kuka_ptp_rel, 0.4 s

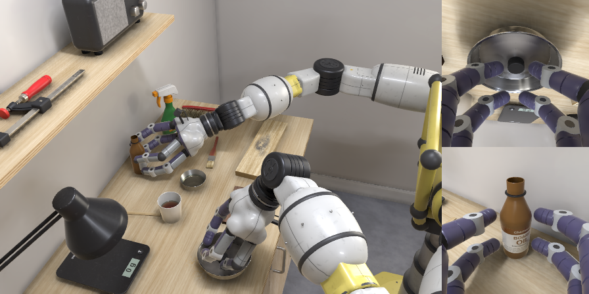R joints 94 1 -89 63 -138 29 -38, 1038 277 62, 74 61 -29, 64 -77 1, 61, tips 29 -43 234, 29 44 234, -29 42 234, -29 -41 234. L joints 149 71 -125 125 -93 85 157, 637 547 58, 48 15 -86, -31 95 0, 40, tips 29 33 234, 29 -32 234, -29 -22 234, -29 19 234. Torso joints 406. Camera 298 1225 1017, 33 -71 -62, -92 -39 -4

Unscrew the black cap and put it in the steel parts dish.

R: GRIP(86.1)
R: SET_thumb({thumb_x 0.0, thumb_y -1.7, thumb_z -0.2})
R: SET_index({index_x 0.0, index_y 0.7, index_z 0.0})
R: SET_middle({middle_x 0.0, middle_y 2.6, middle_z 0.1})
R: SET_ring({ring_x 0.0, ring_y -1.7, ring_z 0.4})
L: GRIP(46.2)
L: SET_thumb({thumb_x 0.1, thumb_y -5.3, thumb_z 1.1})
L: SET_index({index_x 0.0, index_y 5.4, index_z 1.0})
L: SET_middle({middle_x 0.0, middle_y -1.5, middle_z 0.3})
L: SET_ring({ring_x 0.0, ring_y 3.8, ring_z 0.8})
